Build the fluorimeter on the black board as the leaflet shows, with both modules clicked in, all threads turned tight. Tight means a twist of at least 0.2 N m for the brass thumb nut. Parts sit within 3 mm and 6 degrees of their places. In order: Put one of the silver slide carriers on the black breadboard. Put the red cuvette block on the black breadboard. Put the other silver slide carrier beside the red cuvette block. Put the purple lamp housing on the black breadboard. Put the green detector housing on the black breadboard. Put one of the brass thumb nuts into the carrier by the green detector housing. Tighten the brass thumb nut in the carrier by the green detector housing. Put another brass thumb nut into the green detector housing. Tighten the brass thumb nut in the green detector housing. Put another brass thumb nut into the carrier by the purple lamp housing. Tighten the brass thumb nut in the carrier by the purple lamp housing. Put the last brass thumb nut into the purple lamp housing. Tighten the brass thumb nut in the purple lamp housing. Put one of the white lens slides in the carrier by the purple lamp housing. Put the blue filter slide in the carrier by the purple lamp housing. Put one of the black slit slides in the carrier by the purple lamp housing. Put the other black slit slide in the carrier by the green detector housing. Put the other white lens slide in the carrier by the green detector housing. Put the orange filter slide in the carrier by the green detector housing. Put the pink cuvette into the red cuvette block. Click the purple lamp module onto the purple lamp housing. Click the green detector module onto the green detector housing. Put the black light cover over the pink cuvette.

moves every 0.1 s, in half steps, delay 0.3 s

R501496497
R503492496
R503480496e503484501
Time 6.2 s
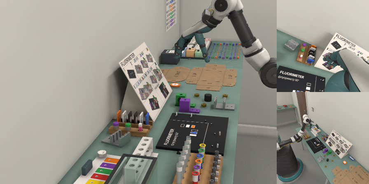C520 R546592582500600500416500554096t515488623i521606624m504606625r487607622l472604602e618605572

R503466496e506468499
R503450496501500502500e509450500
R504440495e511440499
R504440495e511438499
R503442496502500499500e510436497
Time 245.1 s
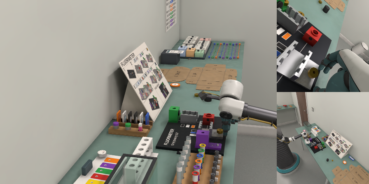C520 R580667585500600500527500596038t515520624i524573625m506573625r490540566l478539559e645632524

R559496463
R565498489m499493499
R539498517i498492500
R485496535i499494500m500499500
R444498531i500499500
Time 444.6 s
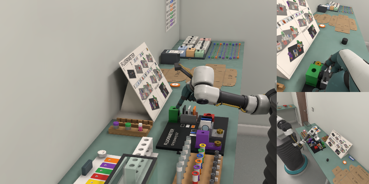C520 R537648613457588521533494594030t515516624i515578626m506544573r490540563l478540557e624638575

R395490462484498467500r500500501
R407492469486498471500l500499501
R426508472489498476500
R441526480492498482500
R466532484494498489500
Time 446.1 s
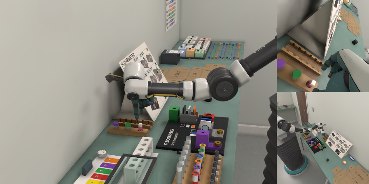C520 R498652598500600500528500596030t515516624i515578626m506543574r490540566l478539560e570610558

R504522498t500505500i500495500
R505546497500502500500
R505558497t500505500i500494500
R504546498t500504500i500494500
R504526498t500504500i500494500
Rt500504500i500494500
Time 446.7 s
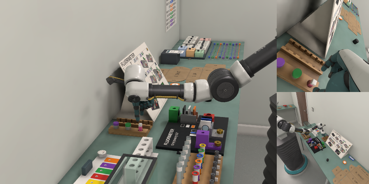C520 R499657598500600500529500596025t515519624i515574626m506543574r490540566l478539560e571611558

Rt500504500i500494500
Rt499504500i500494500
Rt499504500i500494500
Rt500505500i501494500
R501498497t500505500i501493500
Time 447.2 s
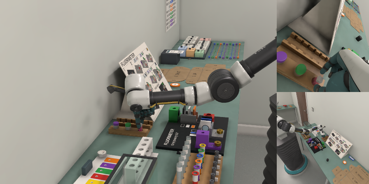C520 R499663598500600500529500596015t516525624i515565626m507543574r490540566l478539560e571611558

Rt500505500i501493500
Rt500505500i501493500
Rt500502499i500496498
Rt501508497i501491496m500500499r500500498l501500499
Rt502514495i502488494m500500497r500500497l501500497
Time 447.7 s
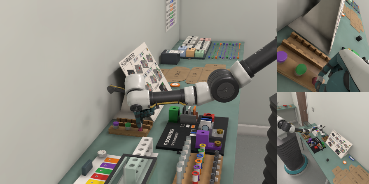C520 R499664598500600500529500596004t515531625i516556626m507543574r490540566l478539560e571611557

Rt502518495i502488495
Rt502519495i503486494m500500497r500500497l501500497
Rm500500497r500500497l501501497
R504494498t502516496i503483494m500500497
R504490498m500500497r500500497l500500498
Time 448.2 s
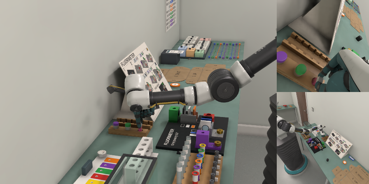C520 R499664598500600500529500596002t515532624i516554626m507543572r490540563l479539557e571611557

R502480499i500482493m500500497l500500498
R502462499t504515495m500500497r500501497l500500498
R504442498502498499500
R508422493504496498500i503483494m500501498l500501499
R515412485508488498500m500501498r500501499l500501499
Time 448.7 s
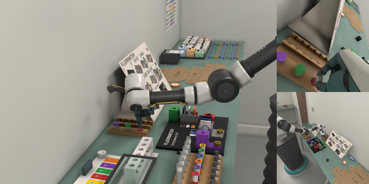C520 R499663598500600500529500596001t513533625i518555627m507543567r490540559l479539554e571611557

R523422471512478498500
R533440461519470497500
R537464455521468497500i503483493m500501499r499501499l500501499
R539478455524468498500
R535490460520470498500
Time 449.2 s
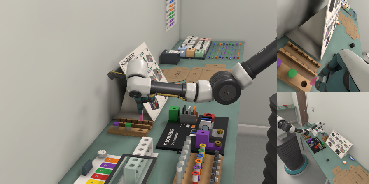C520 R500646596501600504522496597002t515533625i516555626m507544563r490542557l479541552e573614556

R528494468515476499500
R517496481509486500500
hold
hold
hold
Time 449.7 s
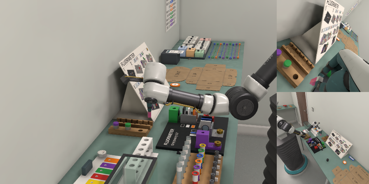C520 R508641588499598520498480598002t516532625i516554626m507545563r490542556l478542551e585625548

hold
hold
B497501494
B489504480
B479509462
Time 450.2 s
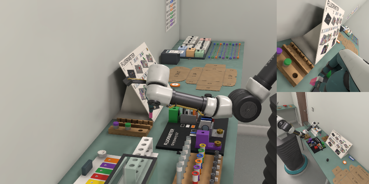C520 R509642587499598522496478598002t516532625i516554626m507545563r490542556l478542551e586626547

B470513447
B465515436
B462516430
B462517430
B465515437
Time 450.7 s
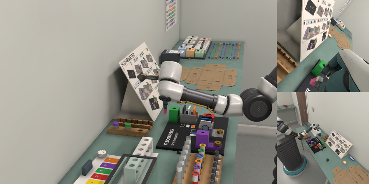C520 R528642598502598522507478597002t516532625i516554626m507545563r490542556l478542551e598626549

B472512449
B481508464
B491505482
hold
hold
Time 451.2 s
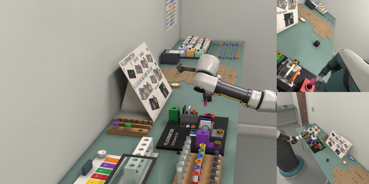C520 R569641613506598521528478593002t516532625i516554626m507545563r490542556l478542551e626626550

hold
hold
hold
hold
Rt501516495r500501499
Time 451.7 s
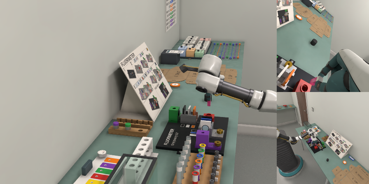C520 R570642615507598521530478593002t516532625i516554626m507545563r490542556l478542551e629626550

hold
hold
hold
R500508500
R496522502501498502500
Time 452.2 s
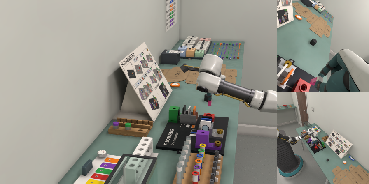C520 R571642614506598521530478593002t515533625i516554626m507545563r490543556l478542551e629626550

R498538501
R499542498
R501528497
hold
R501498497
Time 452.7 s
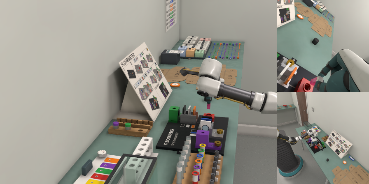C520 R570647615506598521529478593002t515533625i516554626m507545563r490543556l478542551e630626550

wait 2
R501502497501500497500
R502506499
R501508497
R503506496
R502506495
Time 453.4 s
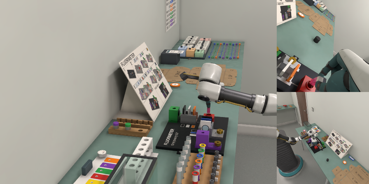C520 R570650615506598521529478593002t515533625i516554626m507545563r490543556l478542551e631627549

R502504495
R500504496
R500502496
R500502496
R501502497498500501500
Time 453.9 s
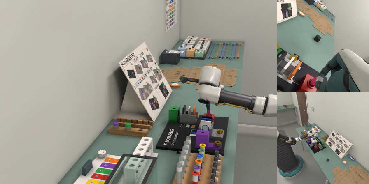C520 R570652614507597521529478593002t515533625i516554626m507545563r490543556l478542551e631627549

R505500504486500503500
R507500512474500507500
R506498515471500509500
R507502512474500507500
R505504509482500505500
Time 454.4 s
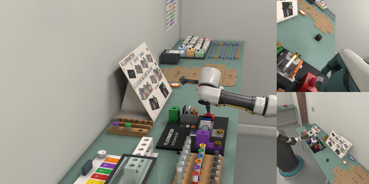C520 R570654614506598519529480594002t515533625i516554626m507545563r490543556l478542551e632627549

R503510505489500504500
R501514502
R502516499
R504514498
R504510498
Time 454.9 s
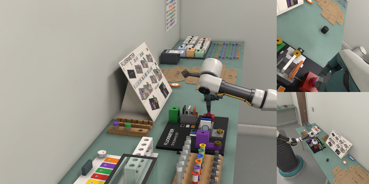C520 R571655617501600500530499596002t515533625i516554626m507545563r490543556l478542551e632626556

R501504497
hold
hold
hold
hold
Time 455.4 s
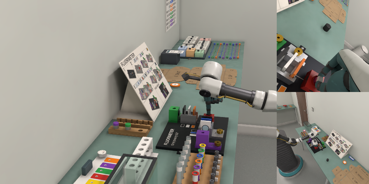C520 R571659617501600500530500596002t515532625i516554626m507545563r490543556l478542551e633627556

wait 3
Rt501508498i501492498
R499496498t501500500i500499500
R499494498t500498500i500502500
R501492497t500496500i500504500
R501480497t500494500i499511499m500499503r500499502l500499501
R501470497t500495499i498513497m500499506r500497503l501498505
